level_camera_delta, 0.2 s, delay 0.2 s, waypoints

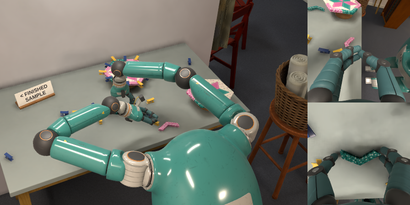R -93 1364 1470, 2 100 0, 89 -1 46, 102, tips 0 -60 146, 12 59 147, -12 59 147. L 62 1263 1298, 76 58 30, 45 -12 -89, 0, tips 0 6 145, 12 -2 146, -12 -3 146. Base. Camera 2182, 3 67 74, 100 -5 0

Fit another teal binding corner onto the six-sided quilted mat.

R500505500499500501501t500500500i500500500m500500500 L500500500501500501500t500500499i500500499m500501500 B500500500
